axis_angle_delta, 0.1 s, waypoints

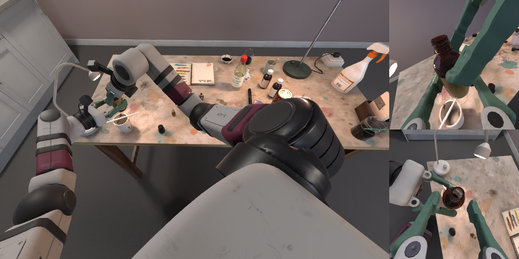R 591 -126 261, 61 22 -77, 34 -94 0, 60. L 606 -122 219, 25 -94 -22, -97 -26 0, 43. Camera 101 -48 674, 38 -37 -85, -69 -72 0

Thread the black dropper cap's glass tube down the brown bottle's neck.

right position: -4.9 -5.4 0.1; rotation: -0.06 1.00 -0.04 0.1; gripper: 7.0
left position: 0.0 0.0 0.1; rotation: 0.62 -0.76 0.18 0.5; gripper: 3.3
